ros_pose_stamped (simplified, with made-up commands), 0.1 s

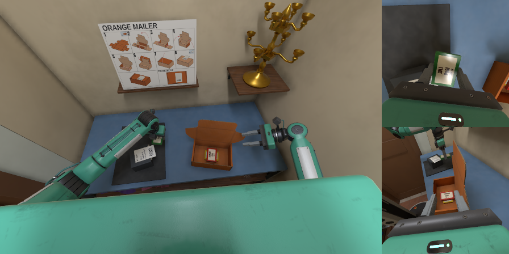R 445 -300 1091, 18 87 -47, 98 -20 0, 45. L 559 150 980, 14 -2 -99, -17 -98 -1, 58. Base. Head -5 56. Camera 126 -7 1703, 56 -5 -83, -8 -100 0
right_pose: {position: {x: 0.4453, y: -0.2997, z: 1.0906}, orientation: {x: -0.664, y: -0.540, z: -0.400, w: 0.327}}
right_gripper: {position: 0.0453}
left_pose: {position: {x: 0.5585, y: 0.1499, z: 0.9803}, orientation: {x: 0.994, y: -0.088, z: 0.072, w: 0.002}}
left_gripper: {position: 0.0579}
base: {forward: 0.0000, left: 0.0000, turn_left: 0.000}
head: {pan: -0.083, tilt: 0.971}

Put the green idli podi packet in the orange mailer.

right_pose: {position: {x: 0.4452, y: -0.2996, z: 1.0908}, orientation: {x: -0.664, y: -0.540, z: -0.400, w: 0.327}}
left_pose: {position: {x: 0.5354, y: 0.1001, z: 0.9795}, orientation: {x: 0.994, y: -0.088, z: 0.072, w: 0.003}}
left_gripper: {position: 0.0460}
head: {pan: -0.084, tilt: 0.971}
